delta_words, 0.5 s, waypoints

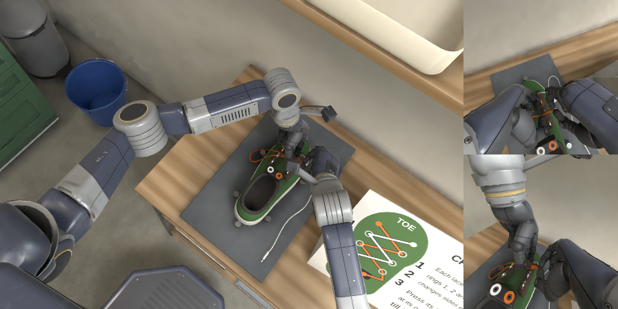R 234 874 325, -27 93 27, 57 -7 82, 0, tips 17 38 107, 19 53 108, 7 45 63, -11 42 56, -22 41 51. L 209 875 339, -3 75 -66, -52 -57 -63, 4, tips 18 -33 107, 18 -61 108, 7 -44 74, -10 -40 66, -21 -39 60. Base. Camera 1011, 6 93 37, 100 -6 0

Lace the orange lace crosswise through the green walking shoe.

R right 0 open 1t501506497i501496497m500500500r500500500l501499501 L right 6 down 3 near 6 tipaway 1 tipleft 1 close 4t500496500i501510500m500500499r500500499l500500500 B500500500
